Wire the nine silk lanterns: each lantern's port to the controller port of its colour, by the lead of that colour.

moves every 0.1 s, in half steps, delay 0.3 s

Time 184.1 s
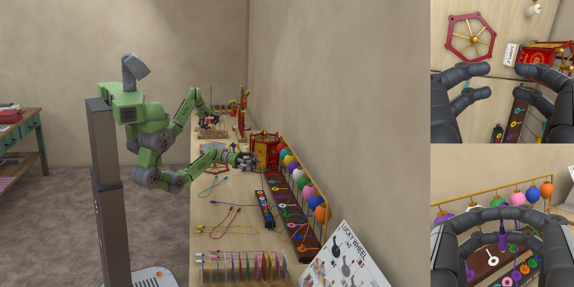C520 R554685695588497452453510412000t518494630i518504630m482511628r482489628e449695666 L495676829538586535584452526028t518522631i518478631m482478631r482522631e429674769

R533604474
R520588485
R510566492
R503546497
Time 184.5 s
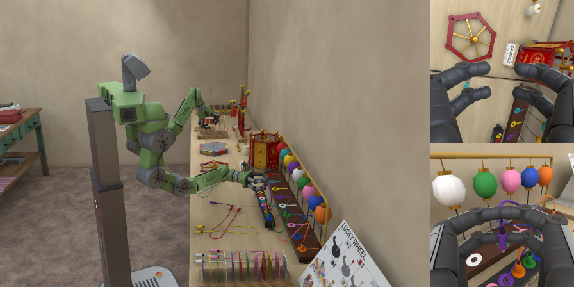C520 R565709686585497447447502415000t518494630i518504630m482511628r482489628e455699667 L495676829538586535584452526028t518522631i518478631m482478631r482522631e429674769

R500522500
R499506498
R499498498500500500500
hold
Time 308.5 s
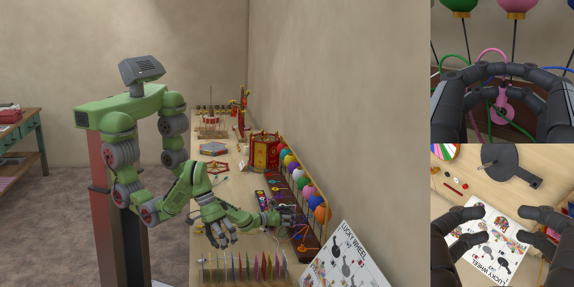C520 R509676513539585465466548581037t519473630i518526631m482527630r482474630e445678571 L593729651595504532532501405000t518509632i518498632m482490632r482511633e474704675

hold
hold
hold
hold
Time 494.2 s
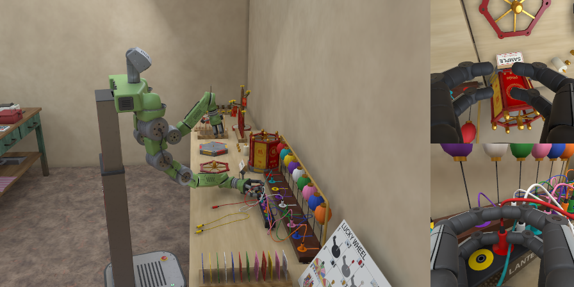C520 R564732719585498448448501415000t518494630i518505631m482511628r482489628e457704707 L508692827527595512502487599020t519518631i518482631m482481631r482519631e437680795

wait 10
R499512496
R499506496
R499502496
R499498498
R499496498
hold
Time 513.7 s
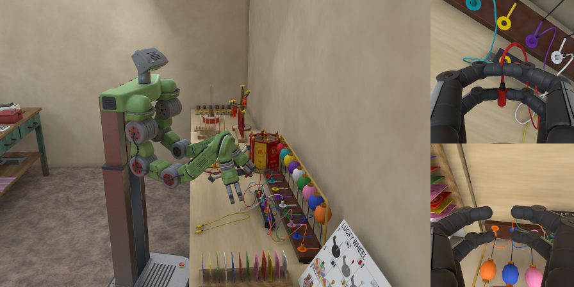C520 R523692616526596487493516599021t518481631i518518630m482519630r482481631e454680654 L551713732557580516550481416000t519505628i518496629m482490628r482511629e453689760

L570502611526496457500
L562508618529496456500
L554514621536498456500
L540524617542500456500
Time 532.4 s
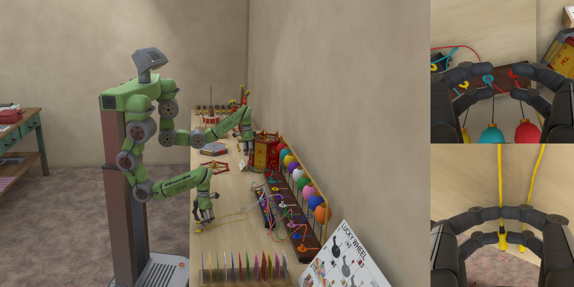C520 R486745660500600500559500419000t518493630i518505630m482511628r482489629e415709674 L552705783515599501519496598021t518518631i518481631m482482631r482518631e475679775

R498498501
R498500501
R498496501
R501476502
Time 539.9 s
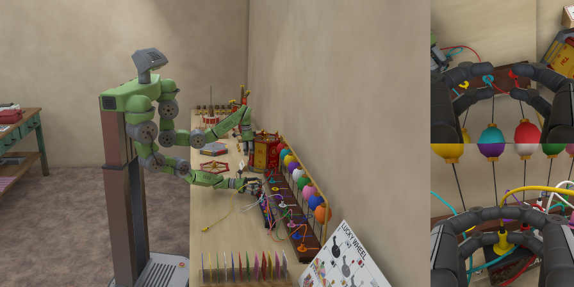C520 R564732729596497471471504404000t518494630i518504630m482511628r482490628e454692705 L552705783515599501519496598021t518518631i518481631m482482631r482518631e475679775

hold
hold
hold
hold
Rt500518485i500473475m500474481r500526480
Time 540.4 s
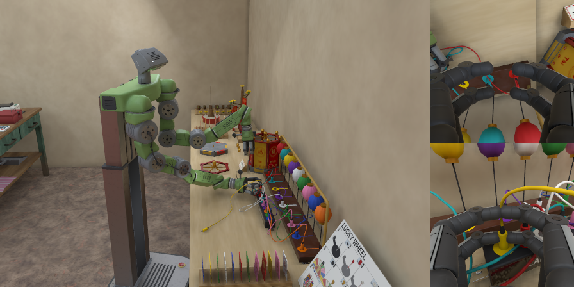C520 R564732729596497471471504404000t518494630i518504630m482511628r482490628e454692705 L552705783515599501519496598021t518518631i518481631m482482631r482518631e475679775

Rt500504495i500491491m500489494r500511494
Rt500491500i500510499m500504501r500495501
Rt500488500i500515500m500507502r500491502
Rt500488501i500516501m500508502r500491502
Rt500495501i500509502m500507502
Ri500502500r500498500
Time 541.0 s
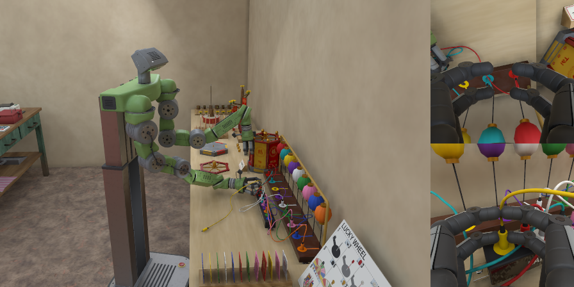C520 R564732729596497471472504404003t518489629i518508629m482513629r482488629e454692705 L552705783515599501519496598021t518518631i518481631m482482631r482518631e475679775

Ri500499500m500504501
R485498501r500501500
R472498505m500502501e477516493
R457496510m500500501e464522489
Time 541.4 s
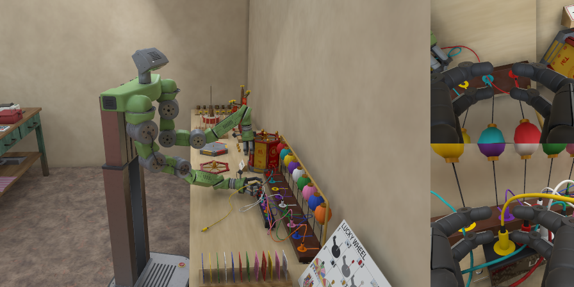C520 R565732729596497471471504404023t518481631i518520631m482520630r482481631e454692705 L552705784515599501519496598021t518518631i518481631m482482631r482518631e475679775

R444490517e458520489
R441480518m500498500e458510489
R442472516m500497499
R451462512
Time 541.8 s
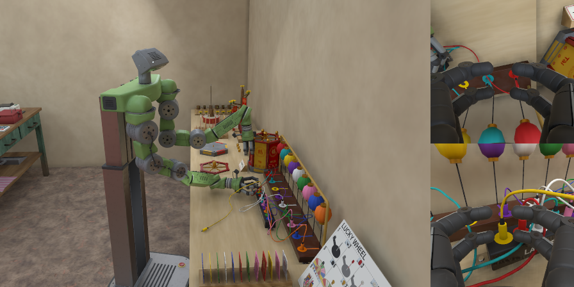C520 R558732730596498471472504404022t518481631i518519630m482522632r482481631e449695703 L552705783515599501519496598021t518518631i518481631m482482631r482518631e475679775

R463454510
R479464505
hold
hold
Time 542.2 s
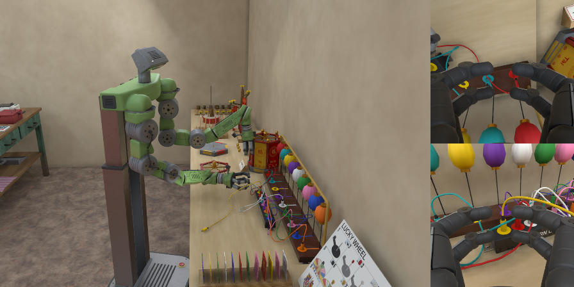C520 R547725734596498472472504404022t518481631i518519630m482519631r482481631e440696699 L552705783515599501519496598021t518518631i518481631m482482631r482518631e474679775

hold
hold
hold
hold
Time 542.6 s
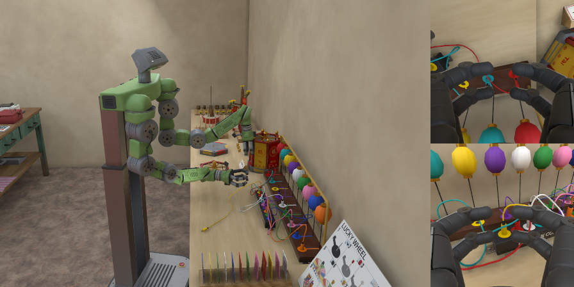C520 R545722734596497471472504404022t518481631i518519630m482519631r482481631e438696698 L552705783515599501519496598021t518518631i518481631m482482631r482518631e474679775

R497498497
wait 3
R497488486506506500500
R498476469515514499500
R499470448528524501500
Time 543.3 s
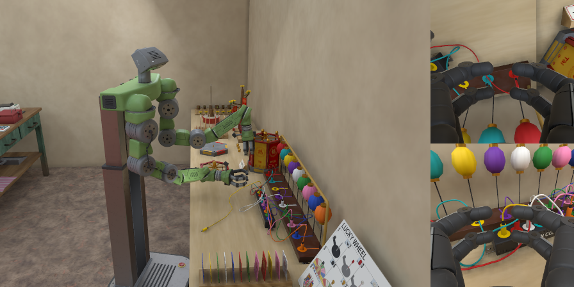C520 R545722734596497471472504404022t518481631i518519630m482519631r482481631e438696698 L552705783515599501519496598021t518518631i518481631m482482631r482518631e474679775

R501470428542532500500
R506468407555538500500
R510466387563540498500
R508464377564542495500
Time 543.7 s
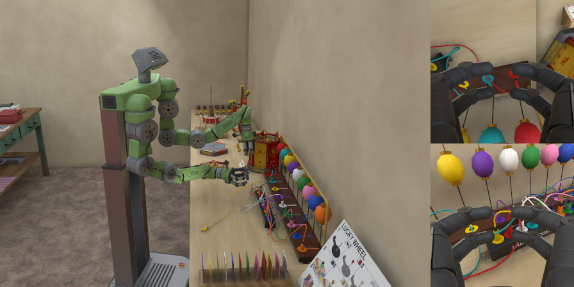C520 R545719730594500465465511407022t518481631i518519630m482519631r482481631e437695697 L552705783515599501519496598021t518518631i518481631m482482631r482518631e474679775

R503466372559544494500 L496500495
R496470372551546493500 L487506481502502499500
R492472372546546493500e511494488 L479516463502506499500e476506487
R486472372544548491500e511502488 L471522440501520502500e466500480
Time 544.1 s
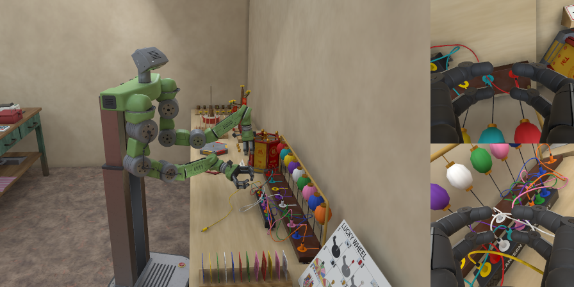C520 R547712705579522443440549436022t518481631i518519630m482519631r482481631e438692692 L552705783515599501519496598021t518518631i518481631m482482631r482518631e474679775

R481474371541548490500 L462526420502536506500
R479476372537548490500 L455528401504548505500
R475474371534548488500 L452528390504554505500
R471474372533548486500 L448526385502558506500
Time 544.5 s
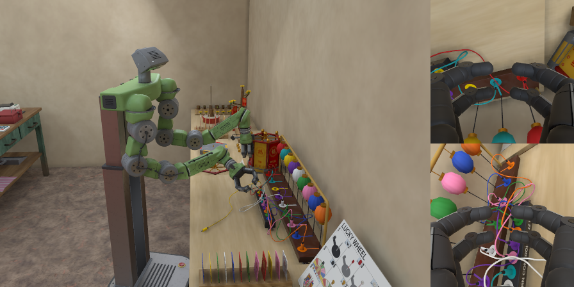C520 R546707677559542431429568480022t518481631i518519630m482519631r482481631e440691686 L548708776515599501525495597021t518518631i518481631m482482631r482518631e470680772

R465476374531548485500 L447524383502558506500
R459474374530548483500 L445524383502556506500
R456476378530548483500 L445524383501556504500
R450474380530548481500 L445522383501558504500
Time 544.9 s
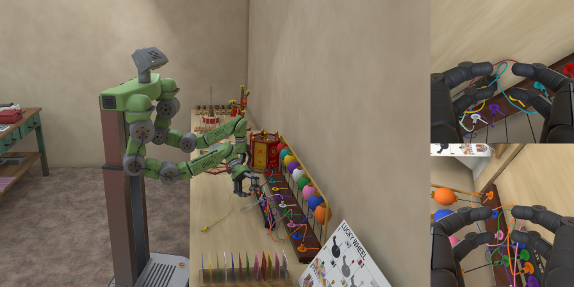C520 R541703650539557428436573523022t518481631i518519630m482519631r482481631e444688680 L539714753511599499560494580021t518518631i518481631m482482631r482518631e462682766

R447474383527548480500 L443522384503558503500
R441474385526548478500 L442522387501556504500
R436472387526548476500 L440522387501556504500
R433470390526546472500e505492471 L438522388501554502500e498498463
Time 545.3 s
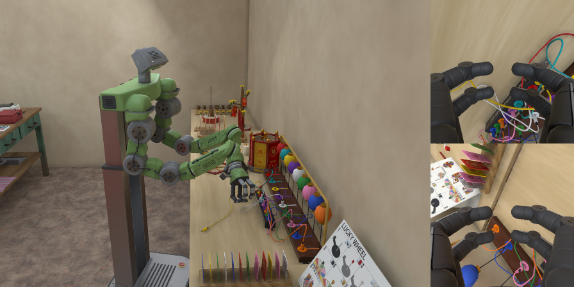C520 R532698623522570432460570559022t518481631i518519630m482519631r482481631e448685672 L528720728507600498588495548021t518518631i518481631m482482631r482518631e458683760

R429468393528546469500 L438520388501554502500
R426464396528544465500 L437522390501554502500
R428458400528542459500 L437522390501554502500
R436452412526538453500 L435524391501552502500
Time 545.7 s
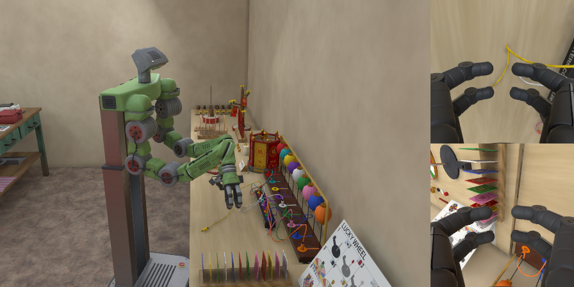C520 R521694602513579440491561579022t518481631i518519630m482519631r482481631e449682661 L517724706504600499599496513021t518518631i518481631m482482631r482518631e457684753

R447444425524532452500 L435524391499552503500
R467444446516520467500 L436526393499550503500
R484448465507510483500 L437526397499546503500
R495466485 L446526411498544501500
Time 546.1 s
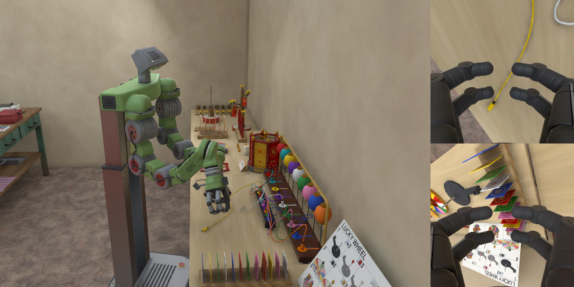C520 R505685577522587455537535586022t518481631i518519630m482519631r482481631e447678646 L502730679502600500595498468021t518518631i518481631m482482631r482518631e457683741

L459524430498542501500
L474524454498528501500
L485522474498512501500
L495514491
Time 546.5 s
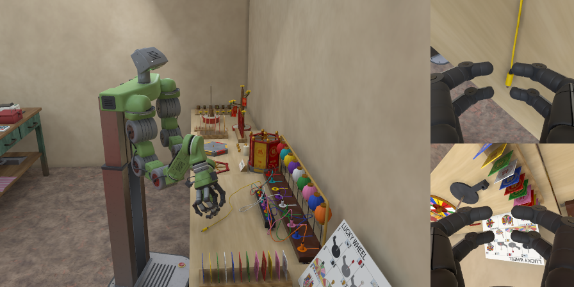C520 R501675568533585459551520584022t518481631i518519630m482519631r482481631e445674638 L490735659500600501580500440021t518518631i518481631m482482631r482518631e456681726

hold
L501498502
hold
hold
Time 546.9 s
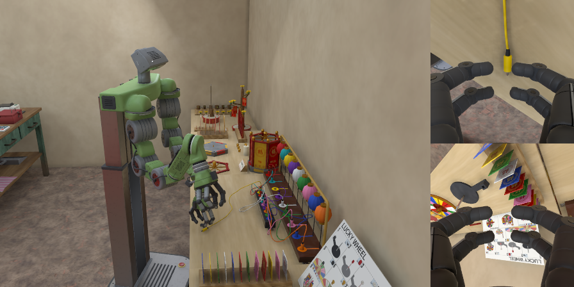C520 R501675568532585459551521584022t518481631i518519630m482519631r482481631e445674638 L485741649500600501568501427021t518518631i518481631m482482631r482518631e456680721

hold
R498498505 L501498504
R498498507
L501498504
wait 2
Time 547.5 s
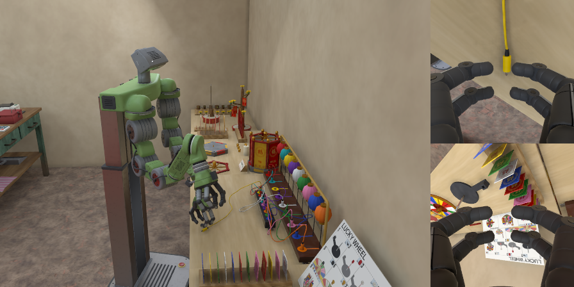C520 R501675568532585459550521584022t518481631i518519630m482519631r482481631e445674638 L485741649500600500568500427021t518518631i518481631m482482631r482518631e456681721

hold
L504488505
L512480511
L523486518500496500500
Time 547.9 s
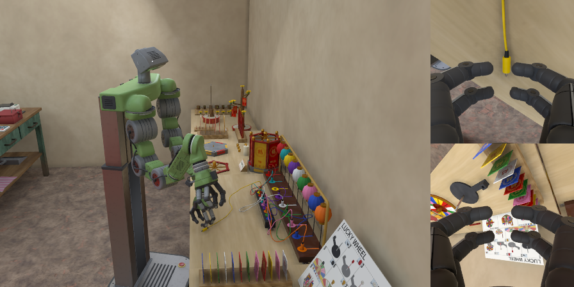C520 R501675569532585459550521584022t518481631i518519630m482519631r482481631e445674638 L486741649500600500569500427021t518518631i518481631m482482631r482518631e456681721

L531498523500494500500
L525508517
L512514511
hold
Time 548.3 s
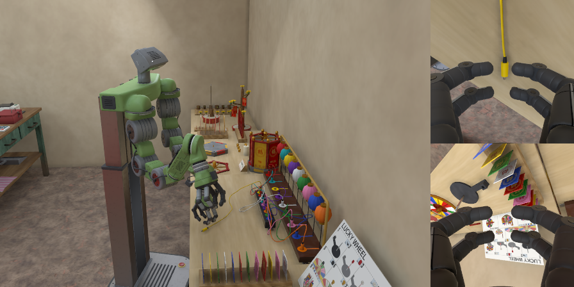C520 R501675569532585459550521584022t518481631i518519630m482519631r482481631e445674638 L489739652500600500570500428021t518518631i518481631m482482631r482518631e457680722

L499502503
hold
hold
L499518503500498500500
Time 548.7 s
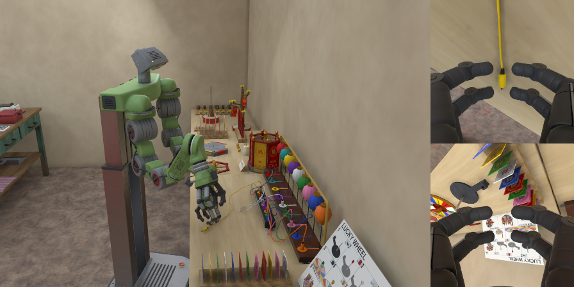C520 R501675569532585459550521584022t518481631i518519630m482519631r482481631e445674638 L492741653500600500570500429021t518518631i518481631m482482631r482518631e458681723

L499536503
L499538503498498501500
L499532503497498499500
L499526503
L498518501
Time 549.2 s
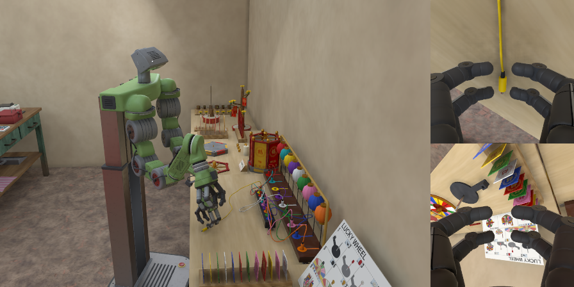C520 R501675569532585459550521584022t518481631i518519630m482519631r482481631e445674638 L492745654500600501571501430021t518518631i518481631m482482631r482518631e459682723

L499508503
L499502503
hold
hold
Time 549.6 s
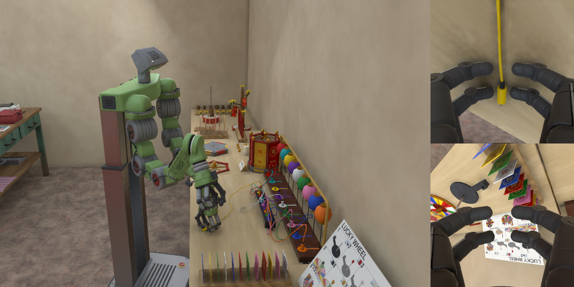C520 R501675569532585459550521584022t518481631i518519630m482519631r482481631e445674638 L492751653500600500572500430021t518518631i518481631m482482631r482518631e458685723

Lt500496500i500505500m500505500r500495500
hold
Li500505500m500505500r500495500
Lt500497500i500505500m500505500r500495500
Lt500497500i500505500m500505500r500495500
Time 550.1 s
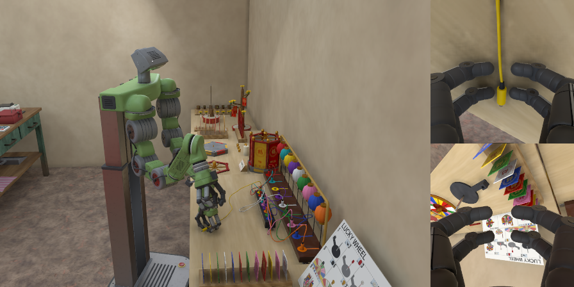C520 R501675569532585459550521584022t518481631i518519630m482519631r482481631e445674638 L492751653500600499572499430016t518516631i518484630m482484631r482516631e458685724

Lt500497500i500505500m500499500r500501500
Lt500496500i500505500m500499500r500501500
Lt500496500i500505500
Lt500496500i500505500
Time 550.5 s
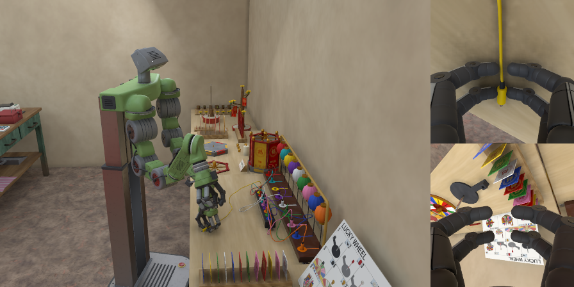C520 R501675569532585459550521584022t518481631i518519630m482519631r482481631e445674638 L492751653500600499572499430006t518512631i518490631m482487631r482513631e458685724

Lt500496500i500505500
Lt500496500i500505500
Lt500500499i500502499m500501499r500499499
Lt500491493i500515489m500515491r500485491
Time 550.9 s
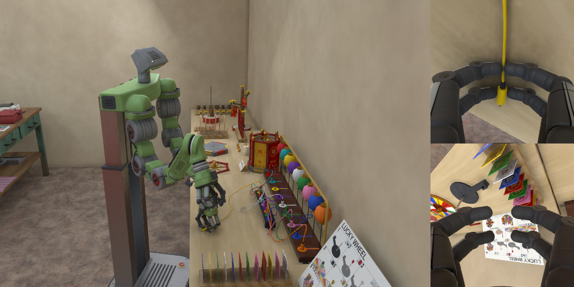C520 R501675569532585459550521584022t518481631i518519630m482519631r482481631e445674638 L492751653500600499572499430000t518509631i518493631m482486631r482514631e458685724

Lt500482485i500527477m500527480r500473480
Lt500476479i500532467m500533471r500467471
Lt500479482i500530471m500531474r500468473
hold
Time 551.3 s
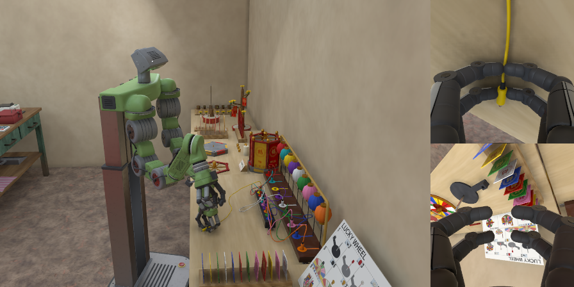C520 R501675569532585459550521584022t518481631i518519630m482519631r482481631e445674638 L492751653500600500572499430000t518507630i518496630m482489629r482512629e458685723

Lr500469474
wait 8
L499496503
L499490503
L499480503
L499466503
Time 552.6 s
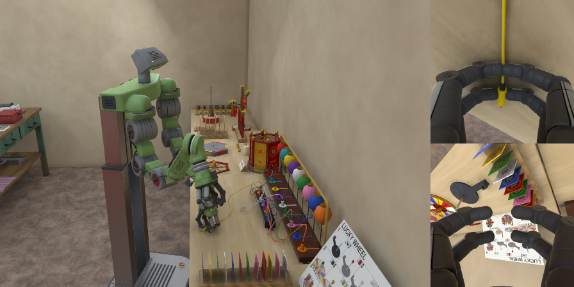C520 R501675569532585459550521584022t518481631i518519630m482519631r482481631e445674638 L492751653500600500572500430000t518505628i518496629m482489628r482511628e458685724

L498454501
L498444501
L499454503
L499476503
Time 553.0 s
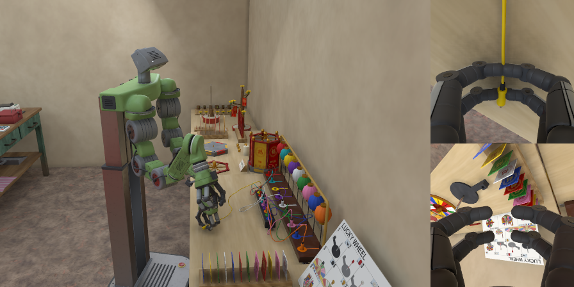C520 R501675569532585459550521584022t518481631i518519630m482519631r482481631e445674638 L492747654500600499572499430000t518505628i518496629m482489628r482511628e458684724

L499494503
hold
hold
hold
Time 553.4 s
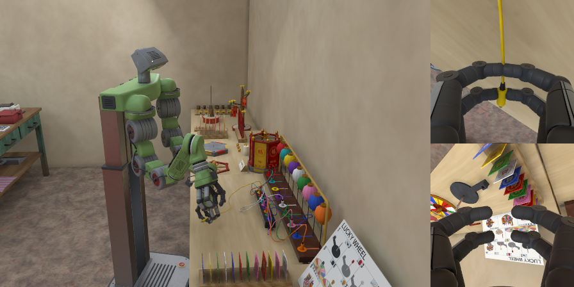C520 R501675569532585459550521584022t518481631i518519630m482519631r482481631e445674638 L492739654500600499572499430000t518505628i518496629m482489628r482511628e458681724

L499476504
L504452507
L517428511497500492500
L532416521494500483500
L555412536490504472500
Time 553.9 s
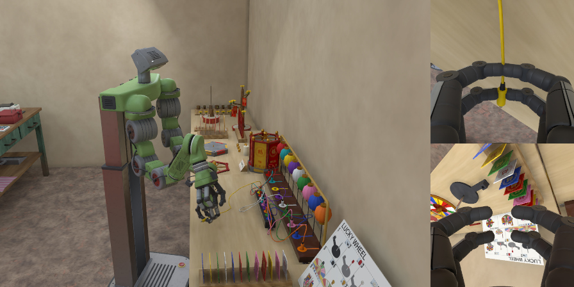C520 R501675569532585459550521584022t518481631i518519630m482519631r482481631e445674638 L492738654500600500572500430000t518505628i518496629m482489628r482511628e458680724

L575418552489508462500
L590430564490512457500
L598444570491512456500
L602458575495510455500
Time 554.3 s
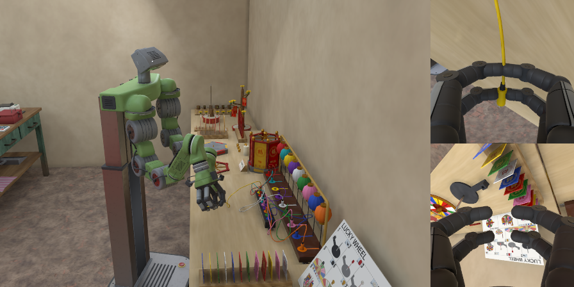C520 R501675569532585459550521584022t518481631i518519630m482519631r482481631e445674638 L500720658512599495570488430000t518505628i518496629m482489628r482511628e458677728

L603468579499508454500
L601476584502508455500e488530557
L600482588505506454500e485528556
L597488591508504455500
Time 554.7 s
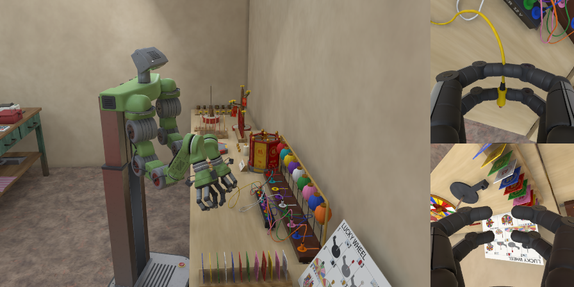C520 R501675569532585459550521584022t518481631i518519630m482519631r482481631e445674638 L521708672541590486556463426000t518505628i518496629m482489628r482511628e456681740

L595492592512502454500
R499496503 L594496595515502452500
L593500597518502454500
L589506600522500454500
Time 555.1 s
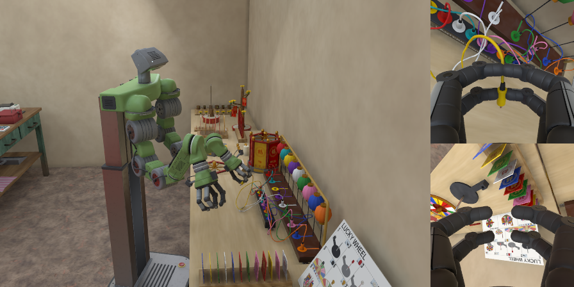C520 R501675569532585459550521584022t518481631i518519630m482519631r482481631e445674638 L543703690567573486538450422000t518505628i518496629m482489628r482511628e453687752

L586512604528500452500
L585516606534498452500
L581524607539498453500
L576540603546502455500
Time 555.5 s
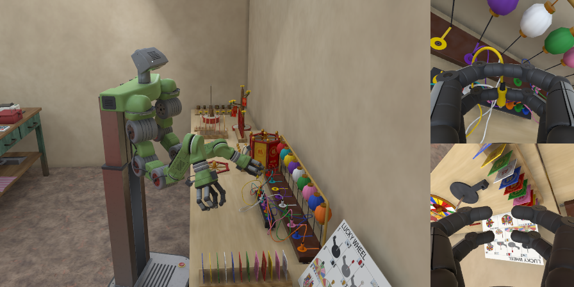C520 R501675569532585459550521584022t518481631i518519630m482519631r482481631e446674638 L563702711587549494521452415000t518505628i518496629m482489628r482511628e450694760

L567558596552508459500
L547574569543510472500
L528580539527508486500
L513568519513504495500
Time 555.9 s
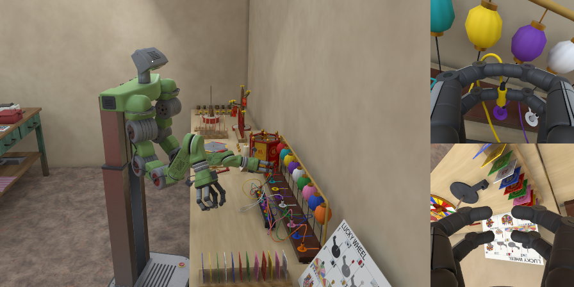C520 R501675569532585459550521584022t518481631i518519630m482519631r482481631e445674638 L581706734598518503508474404000t518505628i518496629m482489628r482511628e450702764

L503548508
L499524503
hold
hold
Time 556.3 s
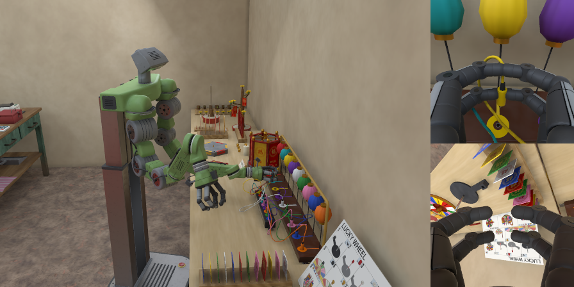C520 R501675569532585459550521584022t518481631i518519630m482519631r482481631e445674638 L588721744600505501501496400000t518505628i518496629m482489628r482511628e452709766

hold
L501512502
L501524502
L501526502
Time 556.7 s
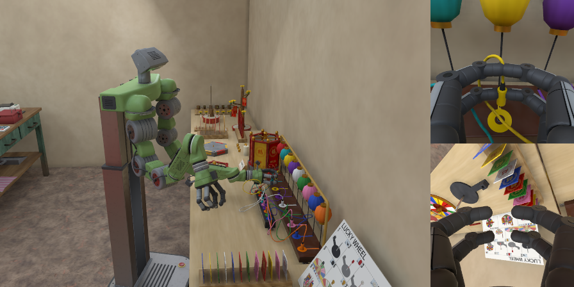C520 R501675569532585459550521584022t518481631i518519630m482519631r482481631e445674638 L588724744600505501501496400000t518505628i518496629m482489628r482511628e453710766

L499522503
L499518503
L499512503
hold
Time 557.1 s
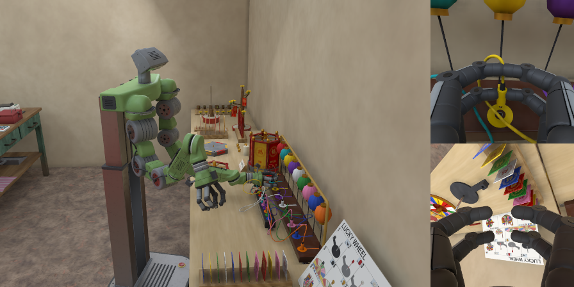C520 R501675569532585459550521584022t518481631i518519630m482519631r482481631e445674638 L589729744600505501501496400000t518505628i518496629m482489628r482511628e453711766

hold
hold
L498500501
hold
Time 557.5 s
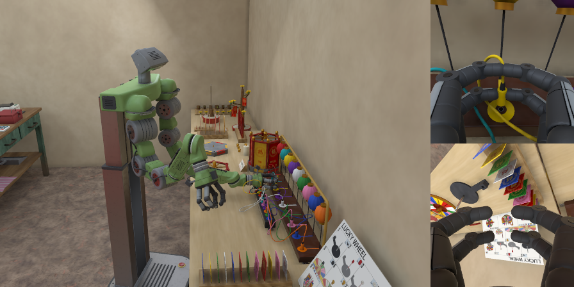C520 R501675569532585459550521584022t518481631i518519630m482519631r482481631e445674638 L589731744600505501501496400000t518505628i518496629m482489628r482511628e454712765

hold
L499502503500502500500
L499508503501502502500
L497512503
L496518501
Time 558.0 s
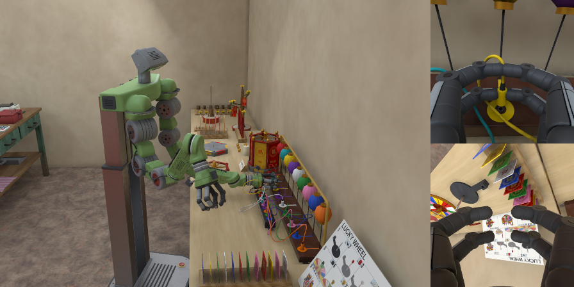C520 R501675569532585459550521584022t518481631i518519630m482519631r482481631e445674638 L589732744600505501501496400000t518505629i518496629m482489628r482511628e454712765

L496522501m500531475
L496528501
L496526501
L497524503
